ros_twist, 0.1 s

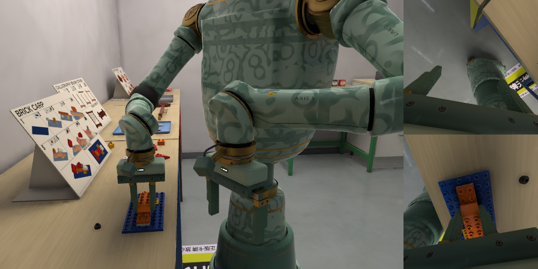R 383 -24 35, 0 -1 -100, 86 -51 0, 31. L 335 256 107, 0 0 -100, 0 -100 0, 110. Base. Camera 678 628 410, -57 -78 -26, -80 59 -2

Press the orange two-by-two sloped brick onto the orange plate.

right_twist: {linear: {x: 0.000, y: 0.000, z: 0.000}, angular: {x: 0.00, y: 0.00, z: 0.00}}
right_gripper: {position: 0.000}
left_twist: {linear: {x: 0.000, y: 0.000, z: 0.000}, angular: {x: 0.00, y: 0.00, z: 0.00}}
left_gripper: {position: 0.110}
cmd_vel: {linear: {x: 0.000, y: 0.000}, angular: {z: 0.00}}
